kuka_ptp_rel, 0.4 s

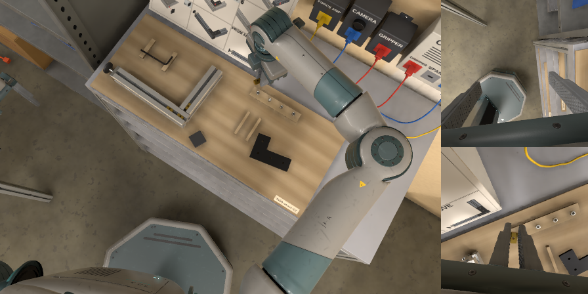R joints 95 37 -94 86 -89 90 -76, 686 -244 921, 2 -4 -100, -81 -58 1, 14. L joints 90 64 -62 131 -71 111 -45, 422 331 1040, 0 0 -100, 91 -42 0, 128. Torso joints 639. Base. Camera 240 -182 1867, 24 2 -97, 15 -99 1

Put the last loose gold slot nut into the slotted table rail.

R: PTP_REL {A1 -1.43, A2 -11.78, A3 1.74, A4 -13.78, A5 2.22, A6 0.94, A7 -21.18}
R: GRIP(0.0)
L: PTP_REL {A1 0.04, A2 -0.01, A3 0.02, A4 0.09, A5 0.06, A6 0.00, A7 0.10}
